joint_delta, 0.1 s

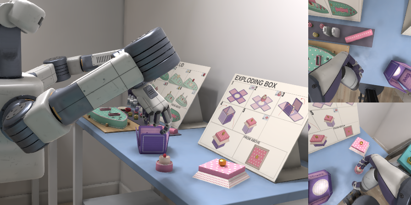R joints 129 32 -104 120 -85 91 -28, 464 -94 132, 17 35 -92, 48 -85 -23, 51, tips 15 14 124, 23 80 125, 6 80 125, -10 40 66, -21 39 60. L joints 104 51 -90 80 111 -98 78, 549 251 111, -46 -61 -65, -52 -40 75, 0, tips 21 -44 81, 18 -47 124, 6 -44 74, -10 -40 66, -22 -38 59. Torso joints 466. Base. Camera -92 -1220 434, 43 88 -18, 90 -43 4

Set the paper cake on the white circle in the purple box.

R492531486509450498337501t500500500i500501500m500500500r500500500l500500500 Lt500500500i500500500m500500500r500500500l500500500
